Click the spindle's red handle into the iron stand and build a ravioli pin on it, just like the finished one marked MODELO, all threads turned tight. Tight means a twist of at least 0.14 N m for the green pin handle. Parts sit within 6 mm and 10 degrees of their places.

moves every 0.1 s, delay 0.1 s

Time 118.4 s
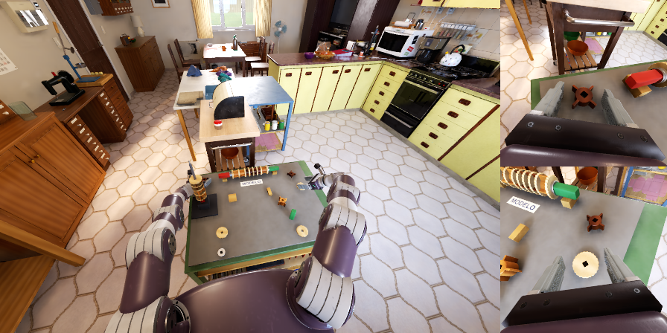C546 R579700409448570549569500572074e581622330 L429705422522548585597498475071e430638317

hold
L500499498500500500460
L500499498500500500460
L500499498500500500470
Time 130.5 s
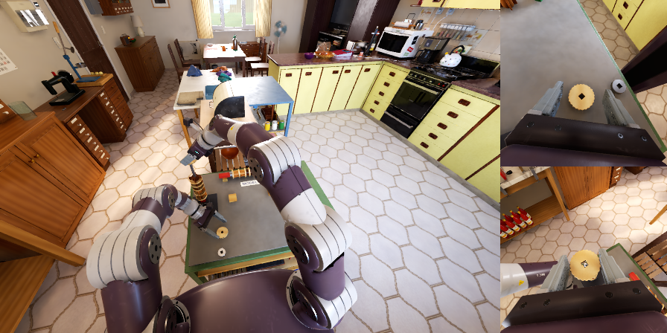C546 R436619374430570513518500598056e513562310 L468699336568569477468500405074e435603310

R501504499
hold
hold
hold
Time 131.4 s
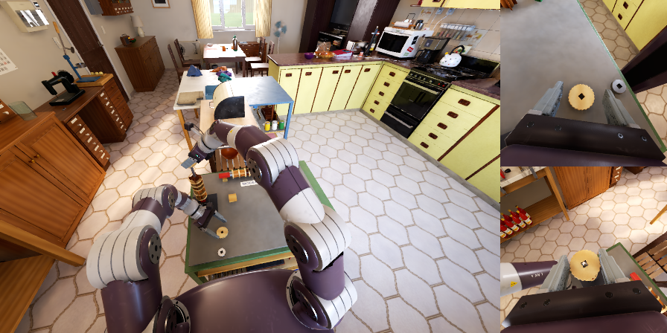C546 R435625375429570513518500598056e512565311 L468699336568569477468500405074e435603310

R501536498
R501534498
R501526499500500500500
R501516499
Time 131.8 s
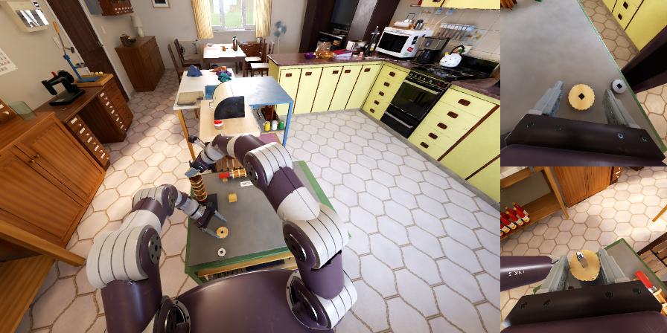C546 R436639374430570513518500598056e511570314 L468699336568569477468500405074e435603310

R501507499500500500517
R501502499
hold
hold
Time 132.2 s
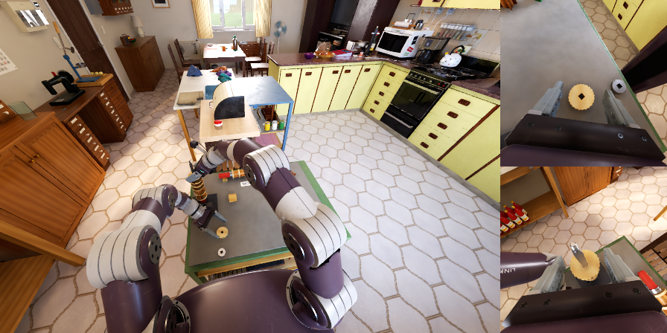C546 R436642374430570513518500598073e510571314 L468699336568569477468500405074e435603310

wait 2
R505498498
R511497497
R520496496
R527495497500502500500
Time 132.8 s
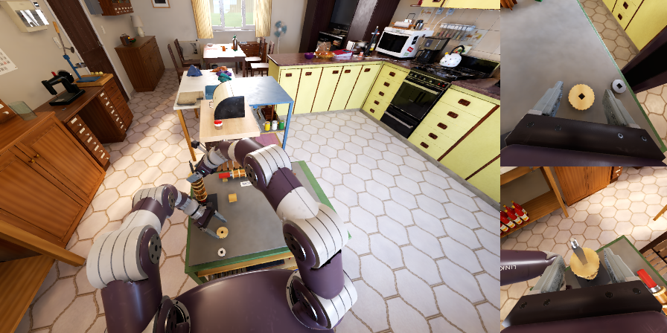C546 R439642374430570513518500598073e513569313 L468699336568569477468500405074e436603310

R535499501500504500500
R542504506500507500500
R547511513500511500500
R548516519500514500500
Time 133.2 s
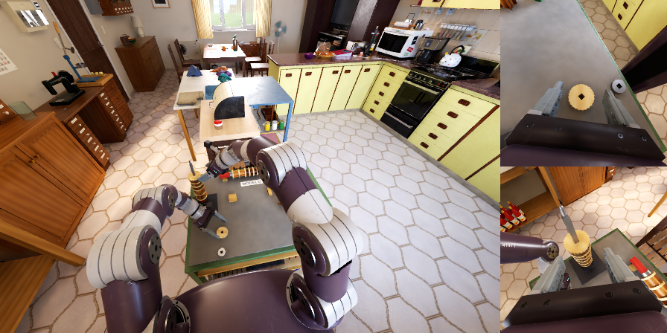C546 R454643376431569519526500597073e521566311 L468699336568569477468500405074e435603310

R549521523500516499500
R549523525499517499500
R550524526500517500500
R551524526500518500500
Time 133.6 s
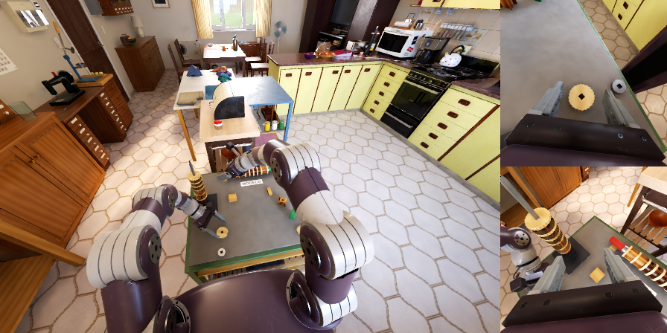C546 R474652386437570534548500588073e528570314 L468699336568569477468500405074e435603310

R551524526500518499500
R551524526500518499500
R550524526501518499500
R551524526501519499500
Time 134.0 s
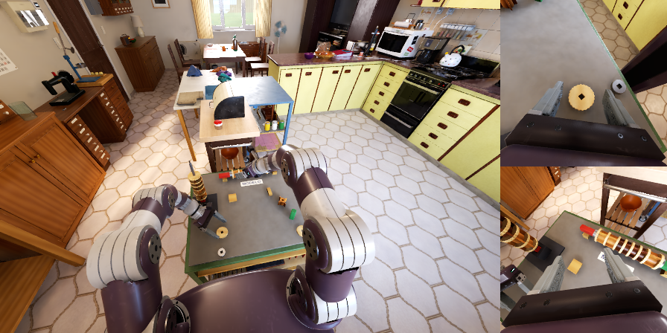C546 R496662397448570548568501573073e535576318 L468699336568569477468500405074e435603310

R551523526500518500500
R551524525500518500500
R552524526501519499500
R551523525501519499500
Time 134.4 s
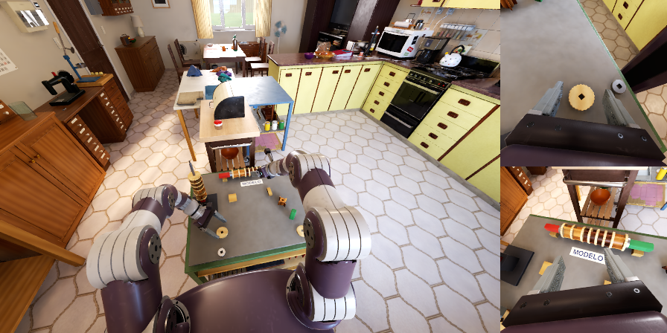C546 R517673408462570560585501553073e541586323 L468699336568569477468500405074e435603310

R551523525500518500500
R551523525500518500500
R551523525501518499500
R551523524501518499497
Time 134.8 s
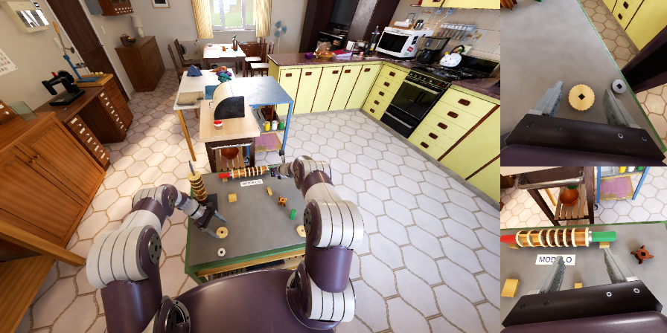C546 R538683419478571567595501530073e548597329 L467699336568569477468500405074e435603310

R551523524501518499500
R550522523501518499500
R543519520501516500500
R534514516501513500500
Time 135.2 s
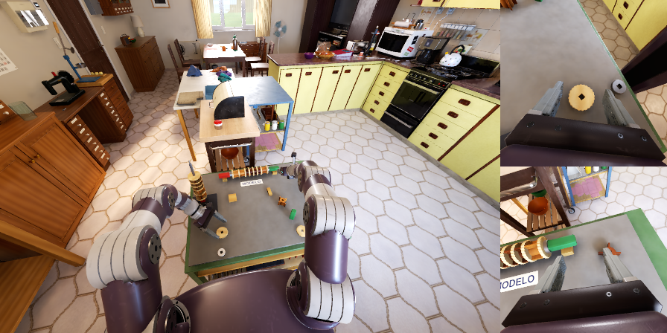C546 R559693428496571571600500505070e554609335 L467699336568569477468500405074e435603310

R525509512501509499500
R516506508501506499500
R508502504
R502499501500502500500
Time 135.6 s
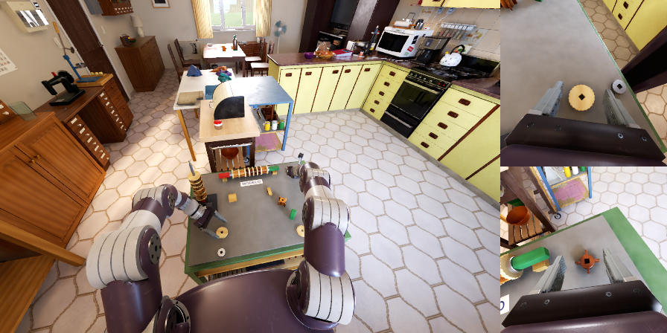C546 R569698433505570571600500494070e556614338 L467699336568569477468500405074e435603310

hold
hold
R500504500
R500510502
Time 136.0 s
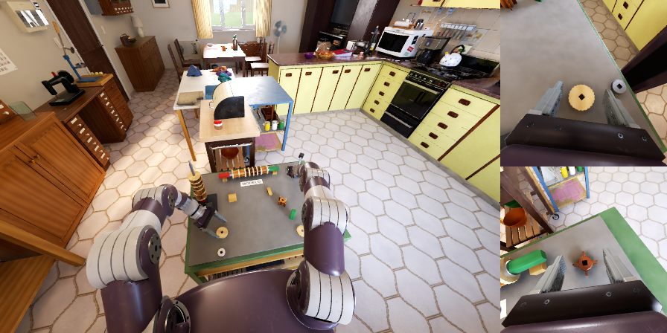C546 R569698433505571571600500493070e556614339 L467699336568569477468500405074e435603310

R500515503
R499516504
R499513502
R499507500
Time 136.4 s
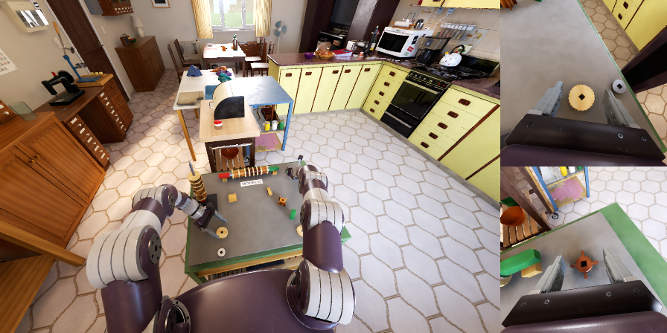C546 R569705435505571570600500493070e556621341 L467699336568569477468500405074e435603310

R499502499
hold
hold
R500498498501500500478
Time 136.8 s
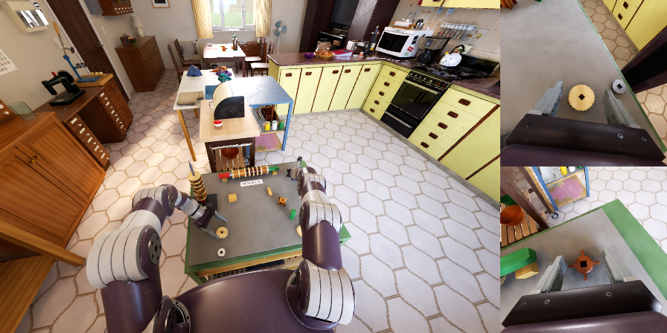C546 R569706436505571571600500493070e556622341 L467699336568569477468500405074e435603310

hold
R499499498
hold
R499499499500500500493
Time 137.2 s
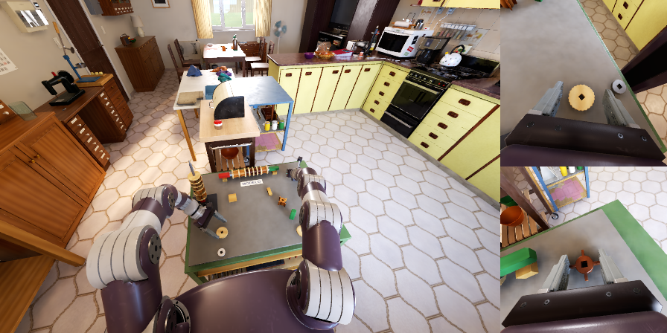C546 R569706436505570571600500493054e556622340 L467699336568569477468500405074e435603310

R500499498500500500504
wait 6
R499499498
R498499498
hold
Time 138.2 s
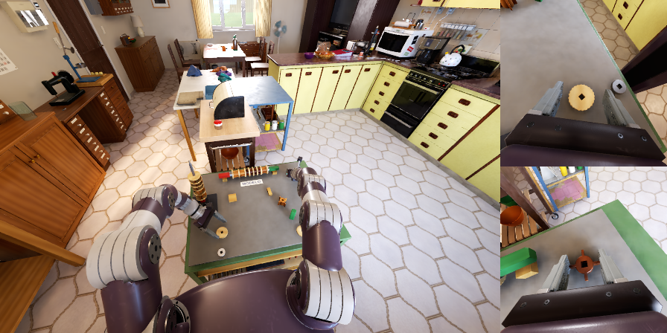C546 R569706435505570571600500493054e556622340 L467699336568569477468500405074e435603310

hold
hold
R499494498
R497488497
R493480496500497500500
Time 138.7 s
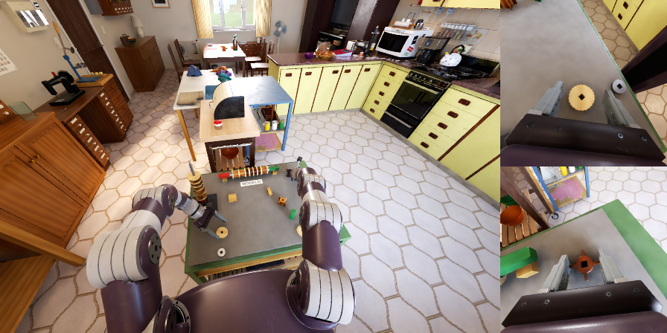C546 R569705435505570571600500493054e556620340 L467699336568569477468499405074e435603310

R486474492500494500500
R477469487500490500500
R467465483500487500500
R458464479500483500500
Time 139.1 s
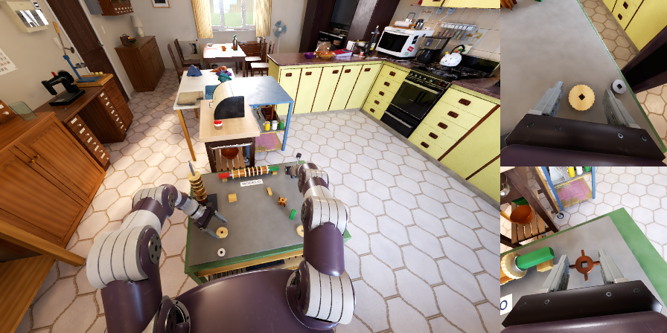C546 R562694432498570572600500503054e553608336 L467699336568569477468499405074e435603310

R452465476499480500500
R450467475499478500500
R449467474499478500500
R449467474500478501500
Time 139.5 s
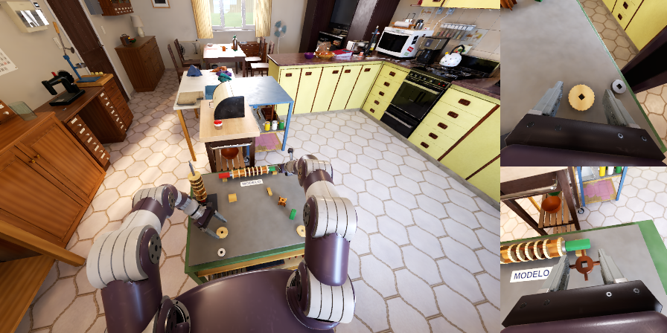C546 R542680423479570568595499531054e548591331 L468699336568569477468499405074e435603310

R450467474500478501500
R449466473499478501500
R449466473499478500500
R449466473500478500500
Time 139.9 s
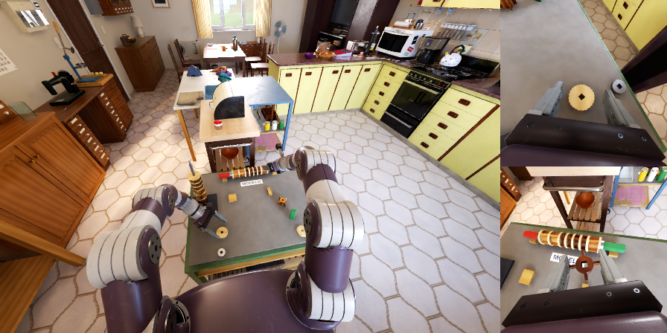C546 R521666413459570558582500558054e543578325 L468699336568569477468499405074e435603310

R449466473500478501500
R450466473499478501500
R451466473499478500500
R451467472500478500500
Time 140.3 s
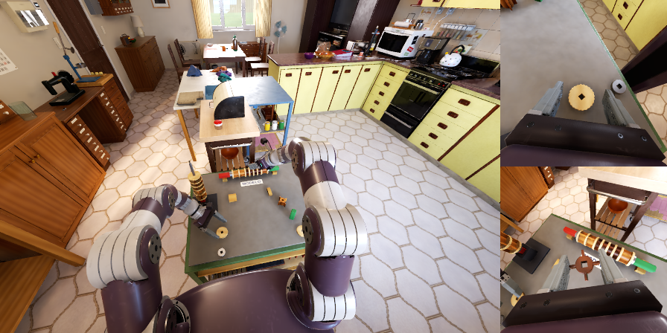C546 R501653402443570543560500580054e537569321 L468699336568569477468500405074e435603310

R451466472500478500500
R451466472499478500500
R452466473499478501500
R453466473500478501500
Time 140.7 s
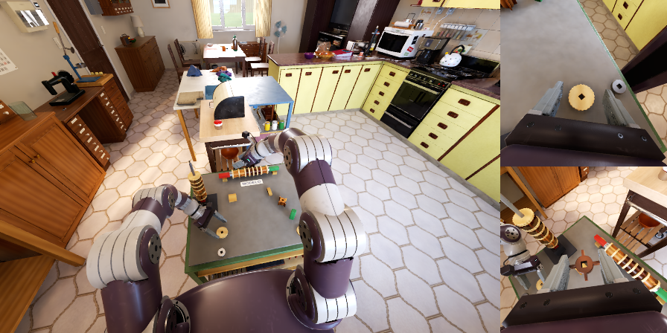C546 R480639391433570523533500595054e530564317 L468699336568569477468500405074e435603310

R453466472500478501500
R454467472500478500500
R456468473500479500500
R461472476500482501500
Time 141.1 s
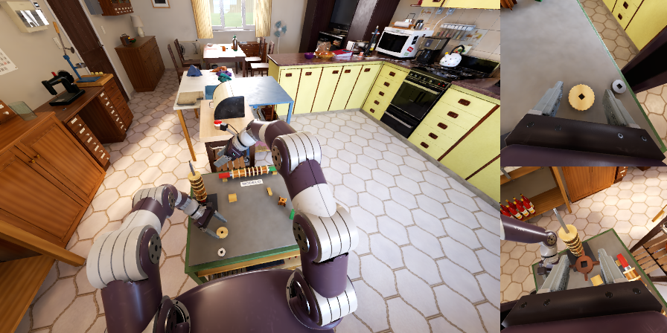C546 R461625380429570502502499600054e523563317 L468699336568569477468500405074e435603310

R468476480500485501500
R478483486500489501500
R486488490499493500500
R493494494
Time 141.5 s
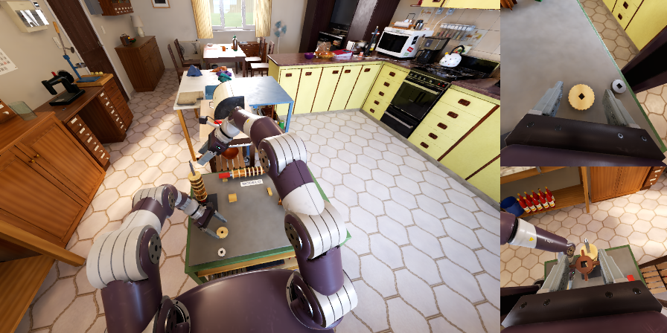C546 R448617373430570487482500598054e518565318 L468699336568569477468500405074e435603310

hold
R501498499501500501500
hold
R501499499
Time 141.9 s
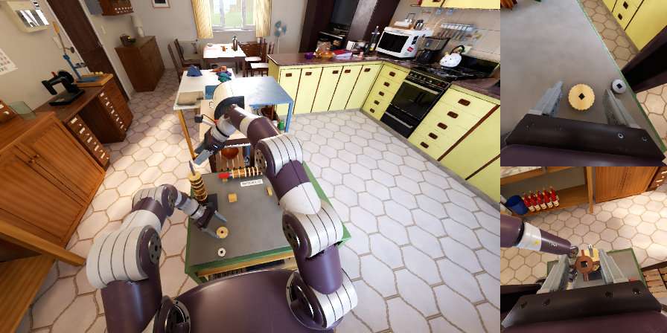C546 R447616372430570487481500598054e517565318 L468699336568569477468500405074e435603310

hold
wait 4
R502499499
hold
hold
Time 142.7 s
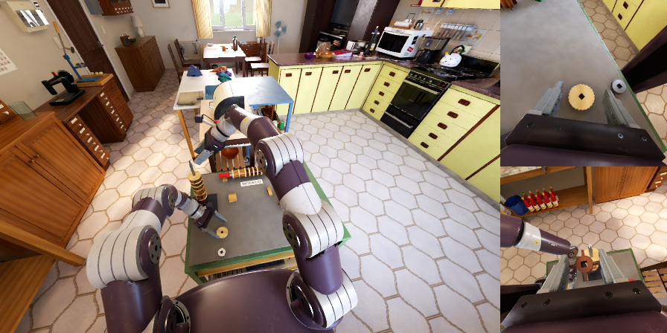C546 R447616372430570487481499598054e517565318 L468699336568569477468500405074e435603310

hold
R496499500 L502503499
R490499500 L504508498
R482500501 L505512498
R476501502 L504513498
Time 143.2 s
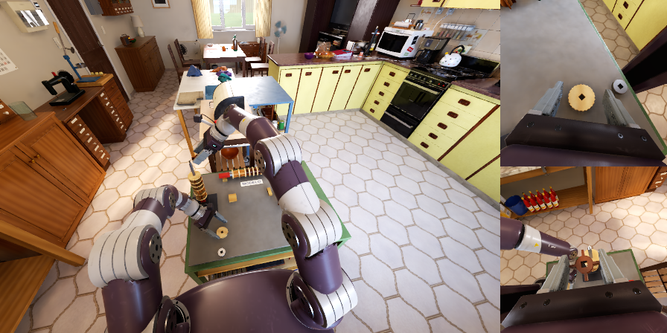C546 R444616372430570486481500598054e515567319 L469701336568569477468499405074e436605311

R477501502 L502510498
R482503501 L501506499500500500476
R491505500
R497507499 L501500499
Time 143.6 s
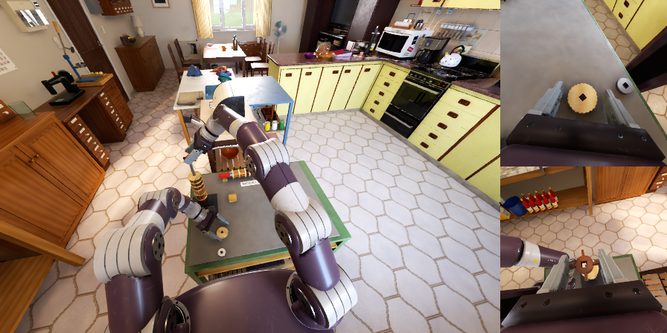C546 R436617373430570486481500598054e510572321 L470705335569569477468499405057e436608311

R500506499
R501505499
L501500499500500501493
hold
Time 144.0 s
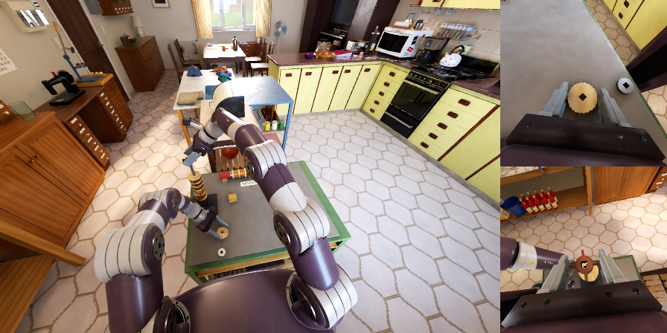C546 R435620374430570486481500598054e510573321 L469705336569569477468499405057e436608311

hold
R501501499
R500505499 L500499499
R500513498
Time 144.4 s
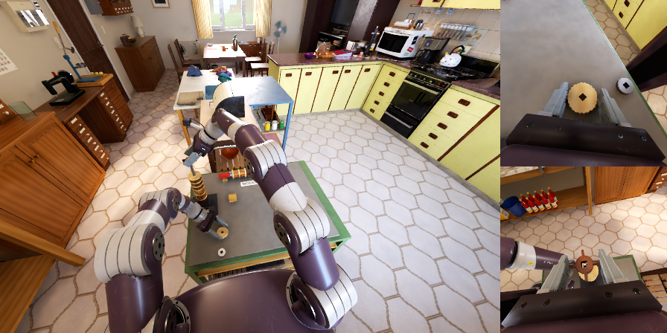C546 R435621374430570487481499598054e510573322 L469706336568569477468499405057e436608311

R501520498
R501527498500500500500 L501494499
R501533499 L500488500500499500500
R501531499 L498478501500497500500
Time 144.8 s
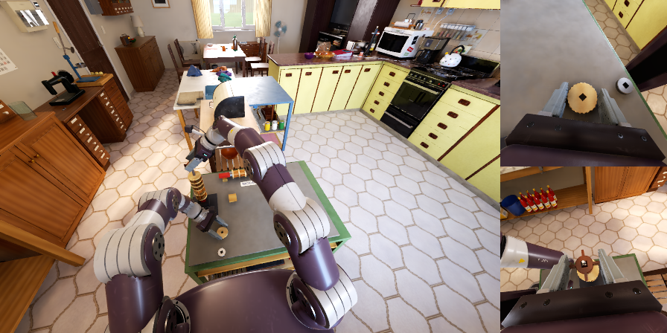C546 R435630373430570486481500598054e509576323 L469704336568570477469499405057e436606311

R501523499 L495468503500495500500
R501514498 L491457505500491500500
R501506498500500500517 L486449508500488499500
L482444511500484499500
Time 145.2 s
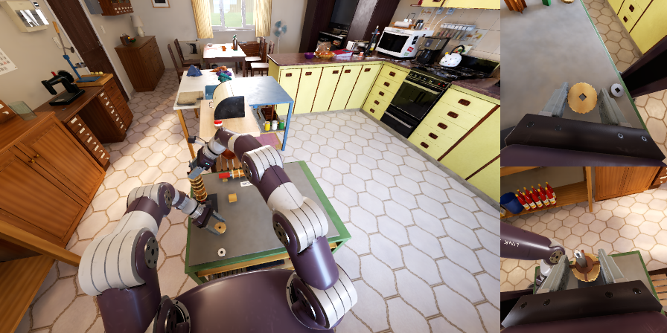C546 R435640373430570486481500598054e509579323 L466689337570570485479500402057e434591305

R501500499 L480443513499482500500
L479443514499481500500
R502499499 L478442514500481500500
R506498500 L478441514500480499500
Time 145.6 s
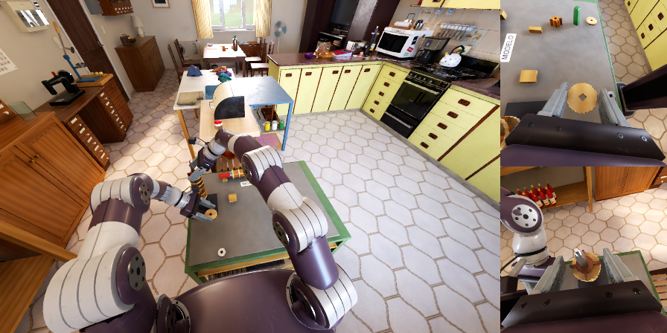C546 R435640373430570486480500598071e509579324 L457666343572570504506499400057e431574294

R511497501 L478442514500480499500
R519496502 L477442517500479500500
R526496503 L478443520500478500500
R535500504 L479446523500476500500
